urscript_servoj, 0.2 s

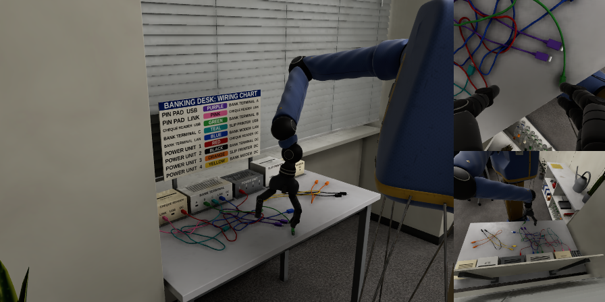R joints 85 34 -122 129 -57 -34 -23, 519 -104 73, 18 10 -98, -92 -34 -20, 115, tips 0 -69 176, 15 68 178, -15 68 178. Torso joints 859. Camera 117 1081 721, 44 -85 -29, -89 -45 -2
servoj([1.4876, 0.5914, -2.1292, 2.2472, -0.9988, -0.5998, -0.4089])
rq_move(63)
set_thumb([0.000, -0.069, 0.176])
set_index([0.015, 0.068, 0.178])
set_middle([-0.015, 0.068, 0.178])
set_torso([0.859])

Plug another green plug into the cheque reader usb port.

servoj([1.4619, 0.5925, -2.1331, 2.2292, -0.9775, -0.6302, -0.4364])
rq_move(62)
